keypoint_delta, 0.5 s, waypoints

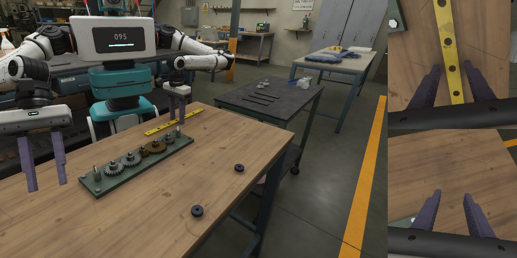R -313 330 353, 24 80 -54, -92 0 -40, 44. L -69 431 887, 0 100 0, -75 0 66, 48. Base. Camera 443, 1 48 88, 100 -2 0

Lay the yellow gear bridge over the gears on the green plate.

R500500500 L500501500527499476473499524 B500500500
